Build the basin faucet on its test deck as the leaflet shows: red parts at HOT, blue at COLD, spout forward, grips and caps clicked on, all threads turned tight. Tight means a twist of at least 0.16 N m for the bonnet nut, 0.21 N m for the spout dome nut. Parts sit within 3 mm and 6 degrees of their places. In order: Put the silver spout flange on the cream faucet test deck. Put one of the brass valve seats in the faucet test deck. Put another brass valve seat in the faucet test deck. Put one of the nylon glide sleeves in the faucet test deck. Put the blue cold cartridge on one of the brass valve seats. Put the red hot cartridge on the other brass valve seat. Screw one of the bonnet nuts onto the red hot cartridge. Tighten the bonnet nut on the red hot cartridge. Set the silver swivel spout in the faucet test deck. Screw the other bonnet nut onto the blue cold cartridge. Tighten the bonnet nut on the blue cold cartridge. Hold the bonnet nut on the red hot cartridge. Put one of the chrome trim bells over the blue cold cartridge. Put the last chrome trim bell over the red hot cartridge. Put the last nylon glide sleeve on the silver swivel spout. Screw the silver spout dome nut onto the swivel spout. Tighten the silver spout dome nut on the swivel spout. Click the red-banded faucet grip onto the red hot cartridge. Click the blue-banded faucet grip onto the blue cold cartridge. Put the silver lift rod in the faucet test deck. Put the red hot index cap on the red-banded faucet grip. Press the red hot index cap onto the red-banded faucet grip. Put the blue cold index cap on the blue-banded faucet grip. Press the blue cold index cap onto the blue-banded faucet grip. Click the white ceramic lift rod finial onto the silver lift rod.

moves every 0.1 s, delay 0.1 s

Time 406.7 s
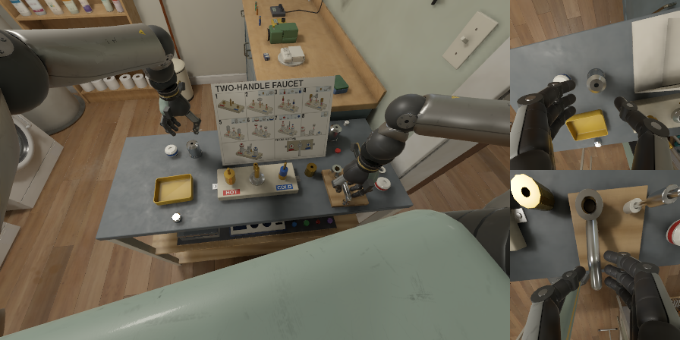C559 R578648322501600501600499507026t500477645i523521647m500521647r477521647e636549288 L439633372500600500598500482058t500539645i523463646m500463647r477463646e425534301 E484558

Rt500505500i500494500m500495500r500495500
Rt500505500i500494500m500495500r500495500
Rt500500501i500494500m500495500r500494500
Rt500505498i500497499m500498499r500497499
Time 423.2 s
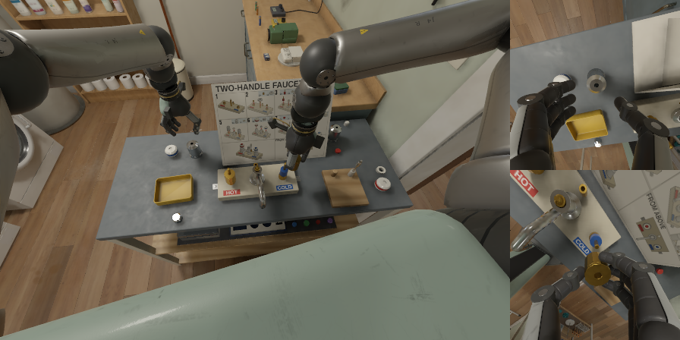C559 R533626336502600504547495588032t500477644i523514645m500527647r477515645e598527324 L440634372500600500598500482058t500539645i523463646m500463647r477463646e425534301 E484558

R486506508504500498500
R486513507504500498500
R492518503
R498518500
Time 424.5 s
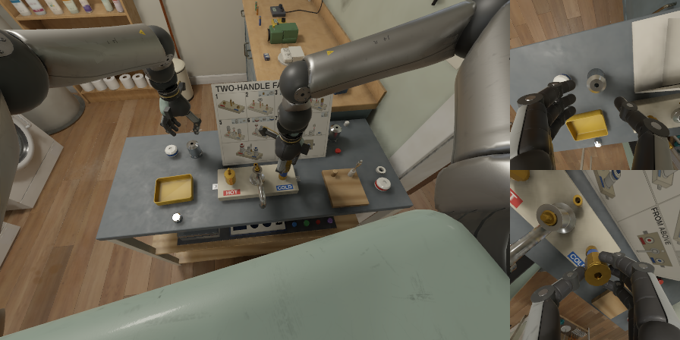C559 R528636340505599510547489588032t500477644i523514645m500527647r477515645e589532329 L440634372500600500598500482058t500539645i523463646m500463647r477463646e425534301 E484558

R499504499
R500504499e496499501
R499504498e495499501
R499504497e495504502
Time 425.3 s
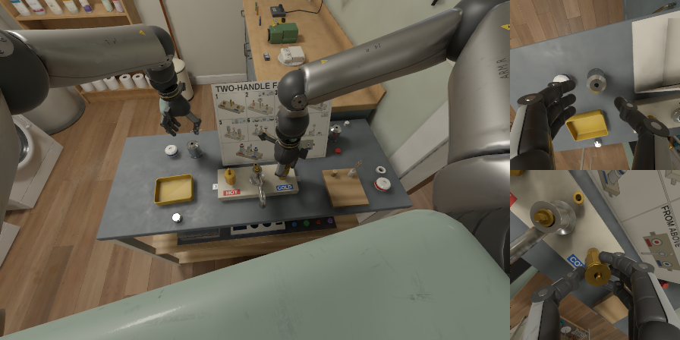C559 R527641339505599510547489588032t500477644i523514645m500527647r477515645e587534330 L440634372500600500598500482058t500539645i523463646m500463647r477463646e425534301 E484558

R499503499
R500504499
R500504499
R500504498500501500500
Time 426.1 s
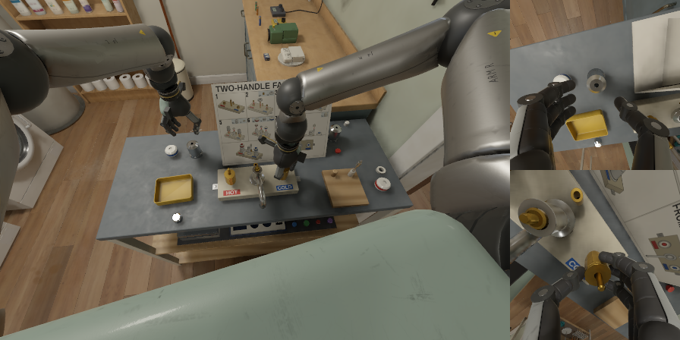C559 R527645339505599510547489587032t500477644i523514645m500527647r477515645e586537331 L440634372500600500598500482058t500539645i523463646m500463647r477463646e425534301 E484558

R500504499
R499499499t500509498i500499499m500484495
hold
R499499499
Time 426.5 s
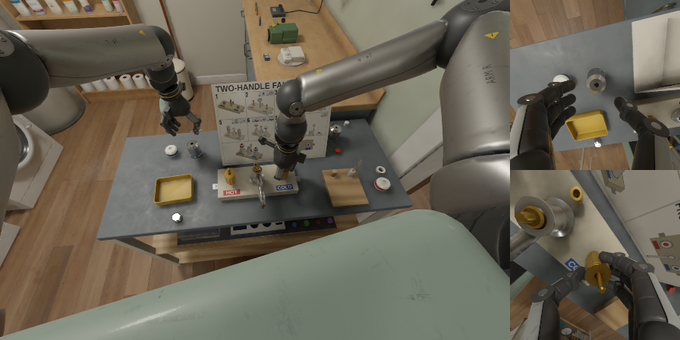C559 R527646340505599510547489587032t500478644i523514645m500527647r477515645e586537332 L440634372500600500598500482058t500539645i523463646m500463647r477463646e425534301 E484558

hold
hold
hold
R498499499501516499500
R498499500501534499500
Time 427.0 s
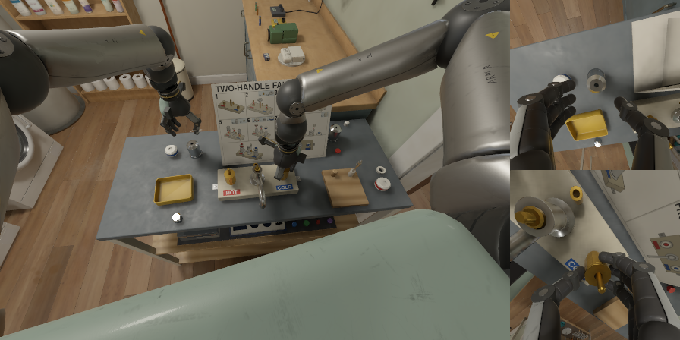C559 R527646339506599509550489586032t500477645i523514645m500527647r477515645e586537331 L440634372500600500598500482058t500539645i523463646m500463647r477463646e425534301 E484558

R498499500500546500500
R498499500500552500500
R498500501500555499500e492508503
R499500501500555499500e492499502
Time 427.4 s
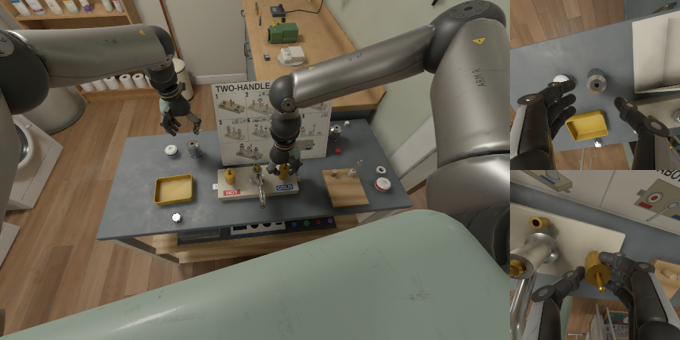C559 R527646340510599503594489533032t500478645i523514645m500527647r477516645e584540332 L440634372500600500598500482058t500539645i523463646m500463647r477463646e425534301 E484558

R500499501501556499500e495496501
R500499501501556499500t500508498i500500501
R500500500500556499500
R501499500500556500500e509506498
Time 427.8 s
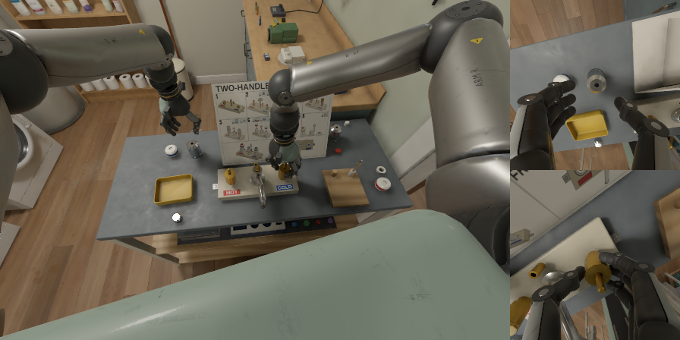C559 R527646341510599494588489453032t500478645i523515645m500527647r477516645e583540333 L440633372500600500598500482058t500539645i523463646m500463647r477463646e425533301 E484558

R501499499500556499500t500507498m500485496e508498498
R501500499500555499500i500500499r500501500
R501499499500555499500
R501499498500556500500e518509493
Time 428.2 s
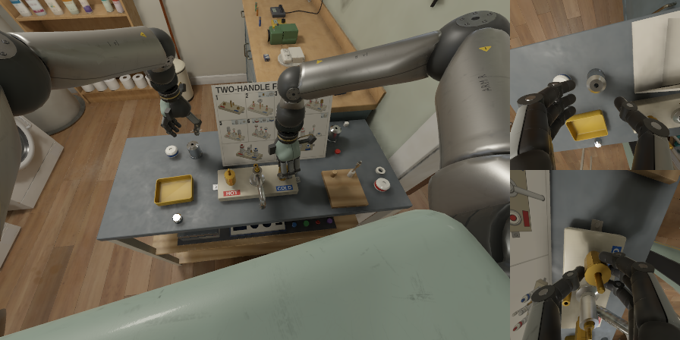C559 R528647341502599489524489404032t500477645i523515645m500527647r477516645e588543331 L440635372500600500598500482058t500539645i523463646m500463647r477463646e425534301 E484558

R501500498500556500500
R501499497500555500500t500509497i500499500m500485495r500499500
R501499497500555500500t500510497
R500500497500556500500m500485495e514508493 Le503503501
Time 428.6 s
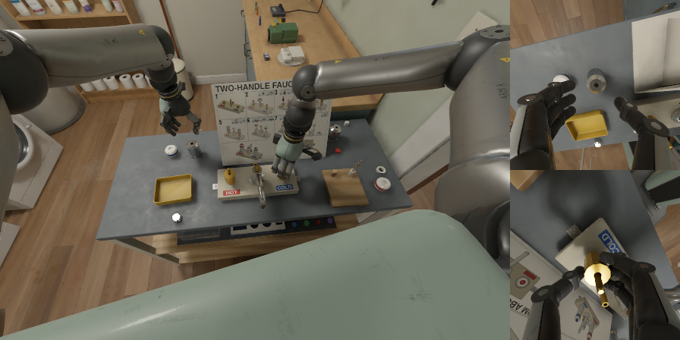C559 R528646341493599491445489417032t500477645i523515645m500526647r477516645e597546328 L440633372500600500598500482058t500539645i523463646m500463647r477463646e425534301 E484558

R500500496499556500500t500511497
R500499496499556500500
R499499496500556500500t500510497i500499500m500486496e507506496
R499500496500556500500e501505499
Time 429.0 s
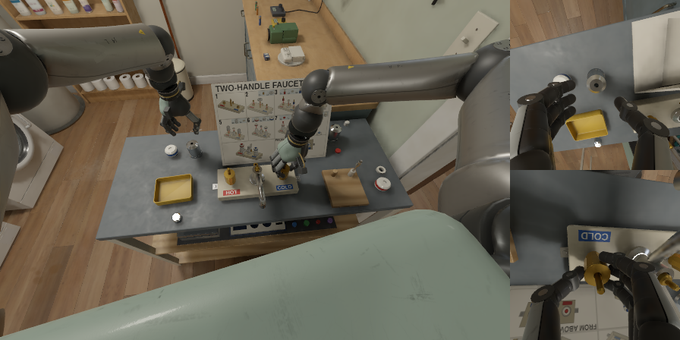C559 R529646340489599499402489485032t500477645i523515645m500526647r477515645e603549324 L440633372500600500598500482058t500539645i523463646m500463647r477463646e425533301 E484558

R498499496500556500500e498504501
R498499496500555500500e494505503
R497500496500556500500e492506505
R497500497500555500500t500507498m500489497e488504507
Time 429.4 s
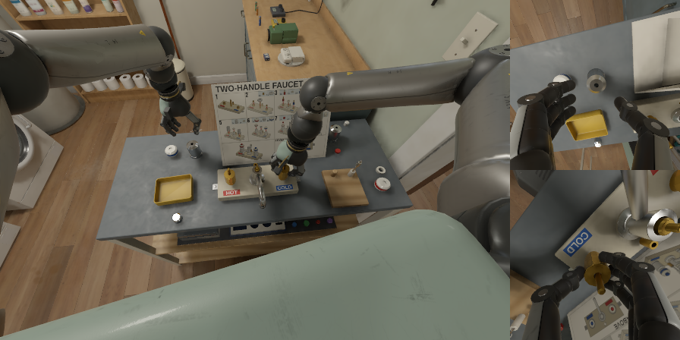C559 R529646340492599507423489563032t500477645i523514645m500526647r477515645e603551324 L440634372500600500598500482058t500539645i523463646m500463647r477463646e425534301 E484558

R497499497500546500500t500502500m500496499e487496508
R497499498501533500500t500499500i500501500m500501500e487492507 Le502503501
R498500498501518500500r500501500
Rt500499500i500502500r500501500
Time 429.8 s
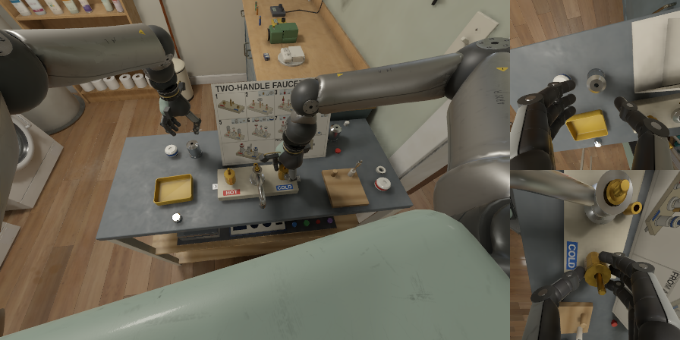C559 R528646339497599511472488595035t500476645i523514645m500528647r477516645e598550327 L440633372500600500598500482058t500539645i523463646m500463647r477463646e425534301 E484558

Rt500499500i500502500m500501500r500502500
Rt500497500i500504500m500502500r500503500
R499499499500498500500t500492500i500510501m500506500r500511501
R500499499499484499500t500494500i500512501r500512501
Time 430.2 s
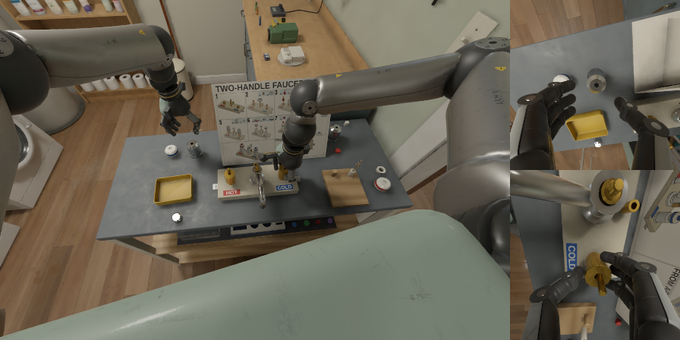C559 R528647339497599511474488596038t500474645i523517645m500530647r477519645e598550327 L440633372500600500598500482058t500539645i523463646m500463647r477463646e425534301 E484558

R501498500499467498500i500510501m500503500r500509501
R501498501500453497500m500499500e503495499
R501499501500445497500
R500499500499442498500m500497500e499493500
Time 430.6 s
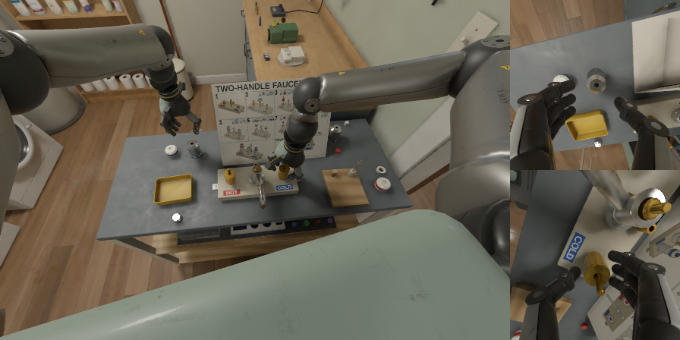C559 R528646340495600508428491569046t500469645i523528646m500533647r477529646e599549327 L440634372500600500598500482058t500539645i523463646m500463647r477463646e425534301 E484558

R500499500498441498500m500497500
R500498501499440498500
R500499501499440499500
R499499501499440499500e492493504
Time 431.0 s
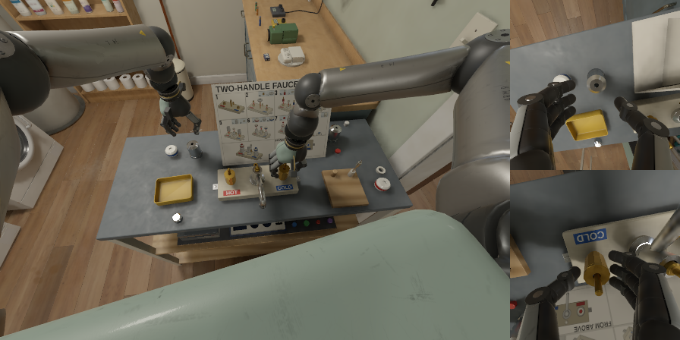C559 R529647340494600501401494488044t500469645i523529646m500530647r477529646e599547326 L440634372500600500598500482058t500539645i523463646m500463647r477463646e425534301 E484558

R498499501499440499500
R498498500499440500500e485490506
R498498500499440500500
R498499499500440500500
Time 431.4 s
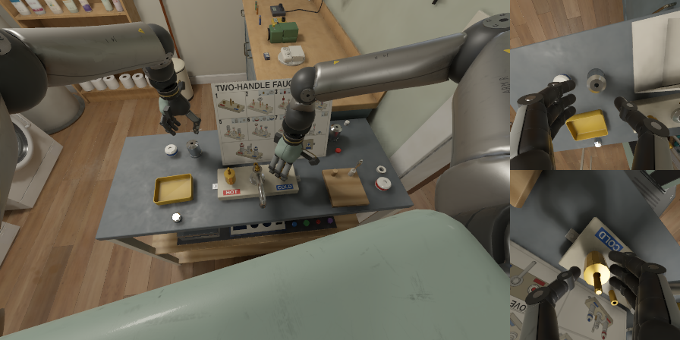C559 R528646341497600495448494415044t500469645i523529646m500530647r477529646e596543328 L440633372500600500598500482058t500539645i523463646m500463647r477463646e425534301 E484558

R498500499500442500500e485492506
R498499499500441500500
R497499498500440500500
R498499497500440501500e487490503
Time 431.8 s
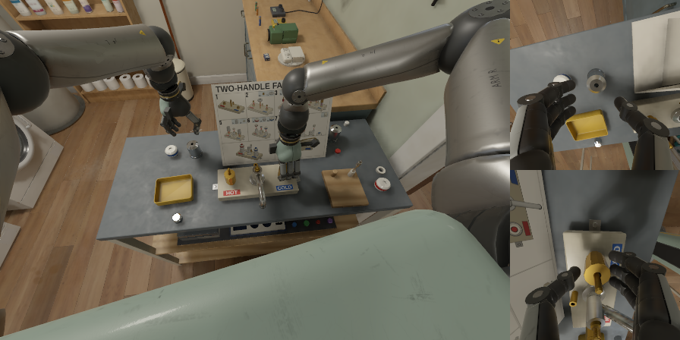C559 R528646341502600494533494406044t500469645i523529646m500530647r477529646e590539330 L440634372500600500598500482058t500539645i523463646m500463647r477463646e425534301 E484558

R498499498500441501500
R499499498501441500500
R499499497501440500500
R499499496500440500500e495499502
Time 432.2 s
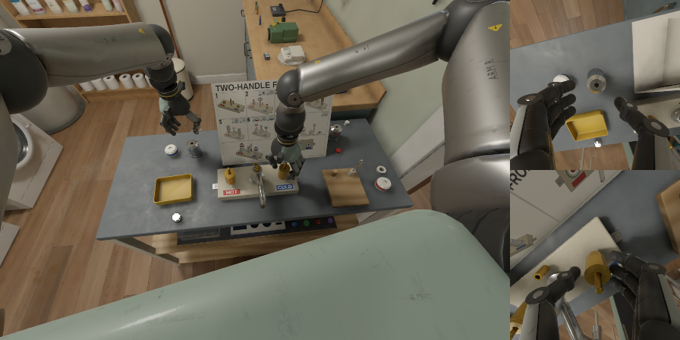C559 R527646340505600498594495466044t500469645i523529646m500530647r477529646e585534331 L440633372500600500598500482058t500539645i523463646m500463647r477463646e425533301 E484558

R499499497499441500500e503504501
R500499497500441501500e506507499
R501500497500441501500
R501499497500441500500
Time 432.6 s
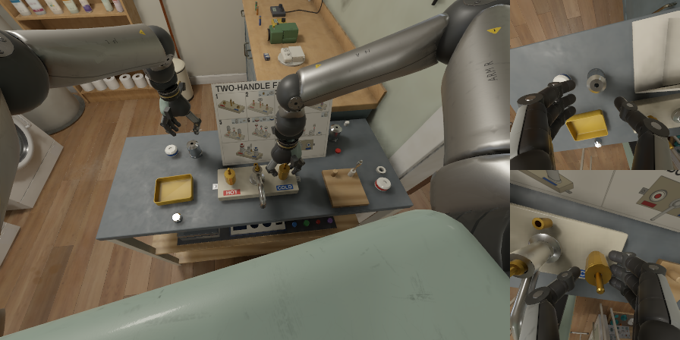C559 R527646339504600503586495551044t500469645i523529646m500530647r477529646e586535331 L440633372500600500598500482058t500539645i523463646m500463647r477463646e425534301 E484558

R501499498500442500500t500502500i500500501r500500501
R501499498500450500500t500505500i500496501r500496501
R501499498500462500500
R500499499500479500500t500505500i500495500r500495500e498495500
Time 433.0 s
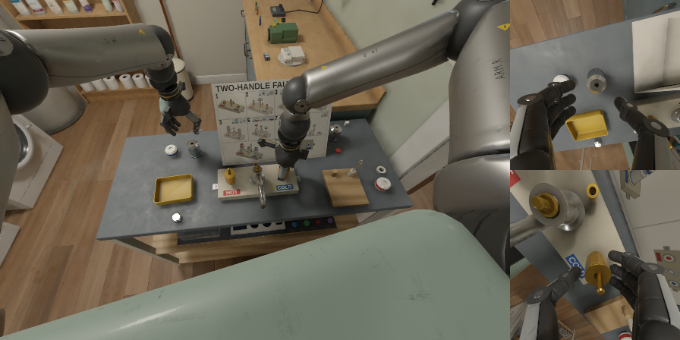C559 R528646339502600505525495597041t500471645i523527647m500530647r477528647e588534330 L440633372500600500598500482058t500539645i523463646m500463647r477463646e425534301 E484558

Rt500505500i500494500r500494500
R499499499500499500500t500502499i500498499m500498499r500498499
Rt500511496i500494498m500492498r500494498
R500499499500502500500t500502500i500498500m500497500r500498500
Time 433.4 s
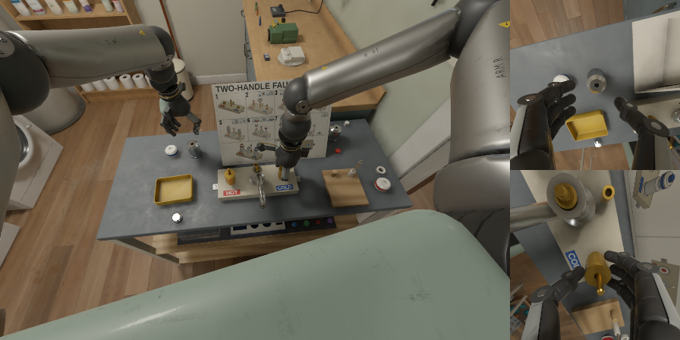C559 R528647339501600505512495599036t500476645i523522647m500529647r477522647e587532330 L440634372500600500598500482058t500539645i523463646m500463647r477463646e425534301 E484558

R499498499500516500500t500505499i500497500m500497500r500497500
R499498499501533500500t500513496i500494498m500492498r500494498
R498499500501547500500t500522491i500489496m500487496r500489496
R498500500500556499500t500518493i500492497m500488497r500492497
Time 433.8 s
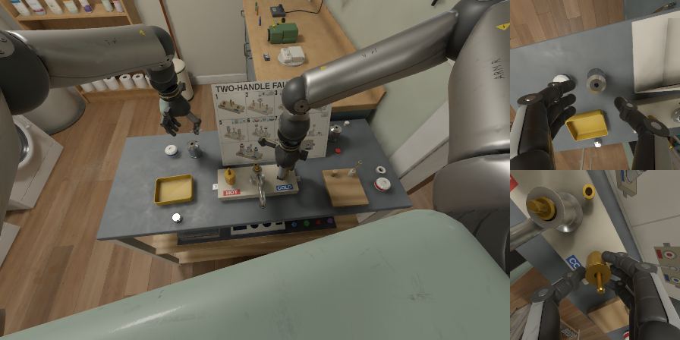C559 R528646339502600505544495589032t500479644i523517645m500529647r477517645e587534330 L440634372500600500598500482058t500539645i523463646m500463647r477463646e425534301 E484558

R499499501500559499500t500516494i500495499m500487497r500495499e495507503
R499499501501559499500t500514495i500498500r500497500
R500499501501560499500t500513496i500499501m500488498
R501499501500559500500t500511496r500498499
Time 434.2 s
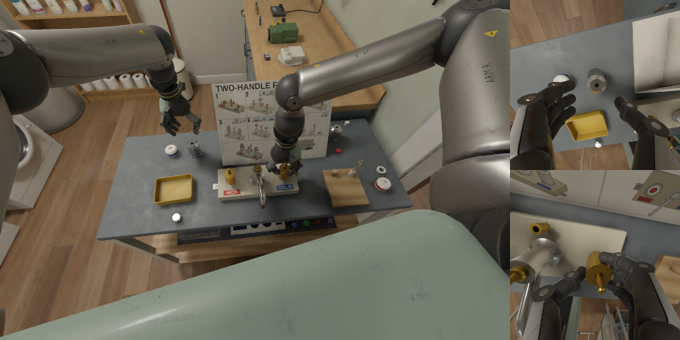C559 R527646340506600501597494523032t500480644i523515645m500529647r477516645e586537332 L440633372500600500598500482058t500539645i523463646m500463647r477463646e425534301 E484558

R501499500500559500500t500510497i500499500m500489498r500498500e503508500
R502500500500559499500t500509497i500501500m500492498r500499500
R502500499500560499500t500508498m500493498r500500501
R502499498500560499500t500507498i500502500
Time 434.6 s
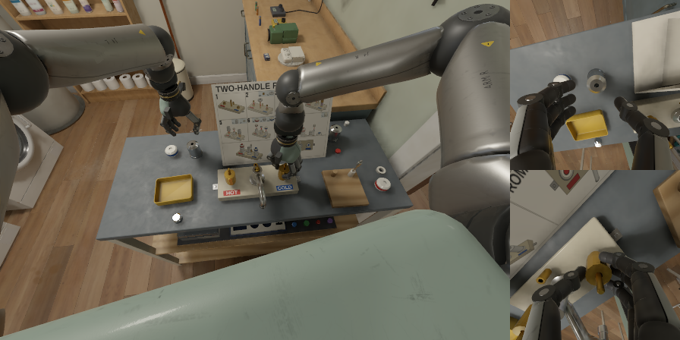C559 R527646341505600496579494440032t500479644i523515645m500529647r477516645e588541331 L440634372500600500598500482058t500539645i523463646m500463647r477463646e425534301 E484558

R502500498500560500500t500506498m500492498e508507497
R502500498500559500500t500506498m500493498r500501499
R501499497500559500500t500505499
R501500497500559499500
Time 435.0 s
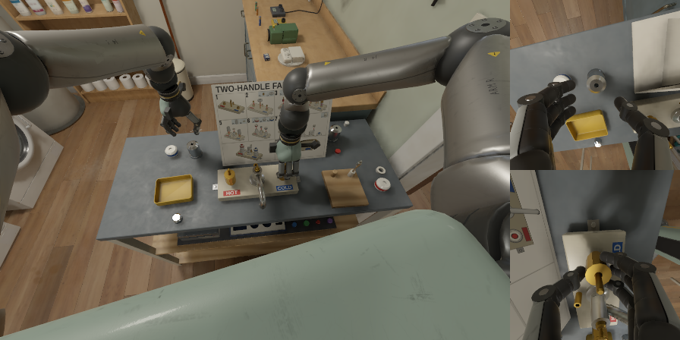C559 R528647341500600495503495400033t500478644i523516645m500529647r477516646e592545330 L440634372500600500598500482058t500539645i523463646m500463647r477463646e425534301 E484558

R501500496500559500500t500507498i500499500r500499500
R500499496500559500500t500508497e510508496
R500499496499560500500t500509497e508506496
R499500496500560500500m500493499e506507497
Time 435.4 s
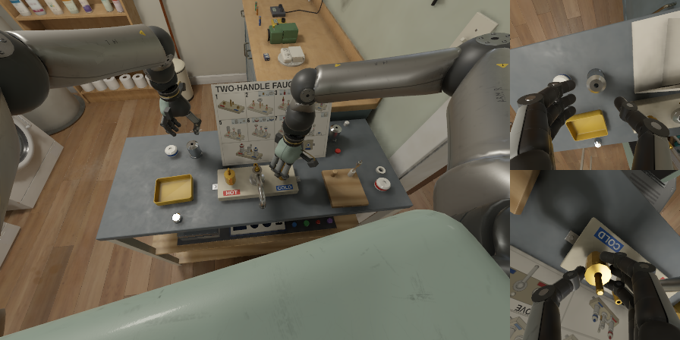C559 R529646341496600496424495435033t500478645i523516645m500528647r477516645e597549327 L440634372500600500598500482058t500539645i523463646m500463647r477463646e425534301 E484558

R498499496500559500500t500508498e504506498
R498499496500559500500e502506499
R498499496500559500500e501508499
R497499496500560500500e500507500
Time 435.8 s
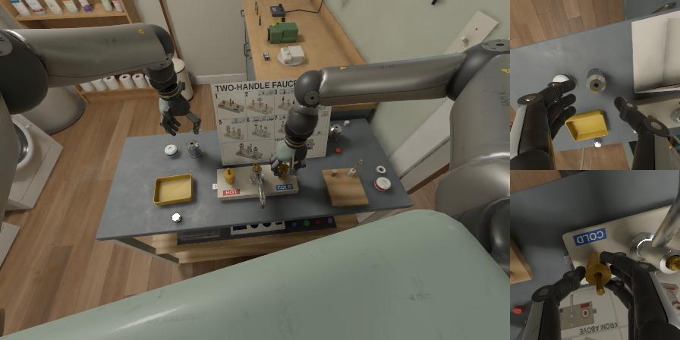C559 R529646340495600501402495518033t500478644i523516645m500529647r477516645e600550326 L440633372500600500598500482058t500539645i523463646m500463647r477463646e425533301 E484558

R497500497500560500500e496505502
R496499498501559500500t500505498m500494499e491497505
R497499498501549500500t500502500m500498500e491493505
R497499499500537500500t500499500i500501500m500501500r500501500e491493505
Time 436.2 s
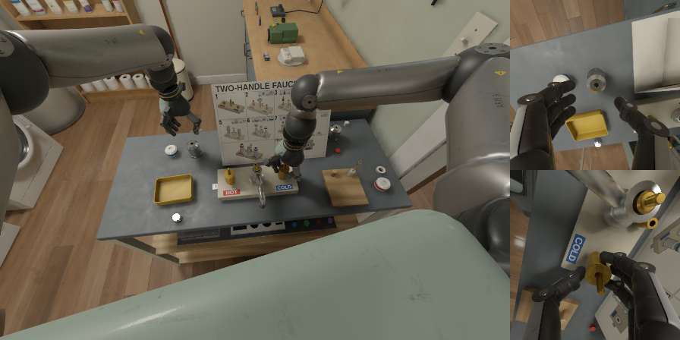C559 R528647339497600505450494586033t500478645i523516645m500529647r477516646e599552327 L440634372500600500598500482058t500539645i523463646m500463647r477463646e425534301 E484558

R498500499500521500500
R499500499500508500500t500499500i500502500m500501500r500502500
R499499499i500502500m500501500
Rt500498500i500503500m500503500r500503500
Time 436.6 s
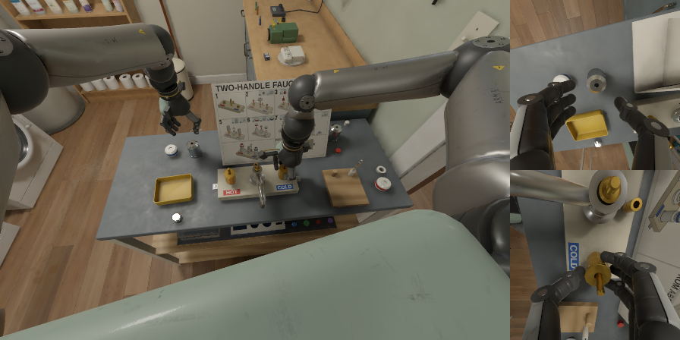C559 R528646339498600505475495597036t500476645i523517645m500530647r477518646e597550328 L440633372500600500598500482058t500539645i523463646m500463647r477463646e425533301 E484558

R499499499501498500500t500493500i500509501m500506500r500509501
R500499499501484500500t500491500i500510501r500510501
R501499499500466500500t500493500i500509501m500502500e502496499
R501499500500452500500t500497499r500505500
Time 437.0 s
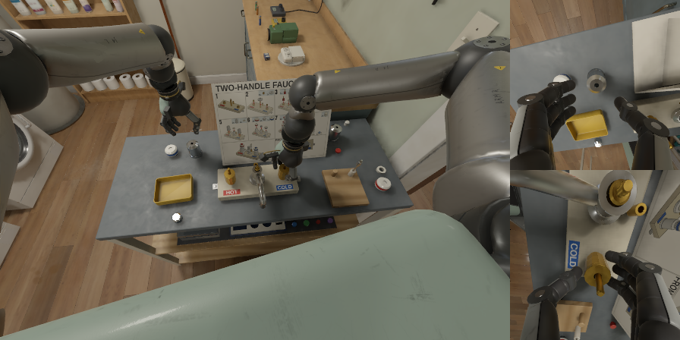C559 R528646339498600505459494591047t500470645i523525646m500535647r477526646e598550327 L440633372500600500598500482058t500539645i523463646m500463647r477463646e425534301 E484558

R501499500500444501500t500499500m500498500
R500499500500442501500t500501500m500497500e503495499
R500499501500441500500i500501500m500497499
R499499501500440500500m500497499
